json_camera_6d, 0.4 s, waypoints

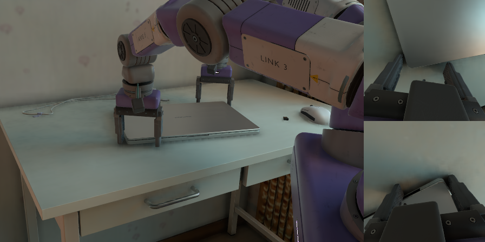R 103 -58 1229, -4 94 35, 100 6 -4, 89. L -102 43 915, -3 88 47, 100 7 -6, 80. Camera 377, 4 -94 -34
{"right": {"position": [0.103, -0.058, 1.229], "rotation": [0.060, -0.347, 0.936, 0.997, 0.062, -0.041], "gripper": 0.089}, "left": {"position": [-0.102, 0.043, 0.915], "rotation": [0.088, -0.466, 0.880, 0.996, 0.070, -0.063], "gripper": 0.080}}

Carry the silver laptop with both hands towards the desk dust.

{"right": {"position": [0.102, -0.053, 1.222], "rotation": [0.084, -0.339, 0.937, 0.995, 0.074, -0.062], "gripper": 0.088}, "left": {"position": [-0.094, 0.043, 0.930], "rotation": [0.087, -0.464, 0.882, 0.996, 0.068, -0.062], "gripper": 0.080}}
